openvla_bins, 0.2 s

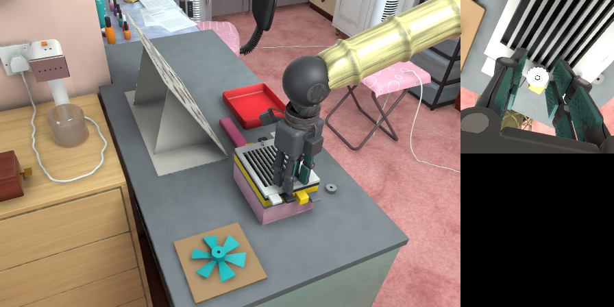R 129 50 844, -2 76 65, 78 -40 49, 35. Base. Camera 705, 2 -76 -65

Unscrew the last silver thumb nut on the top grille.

129 128 128 126 191 182 80 128 128 128
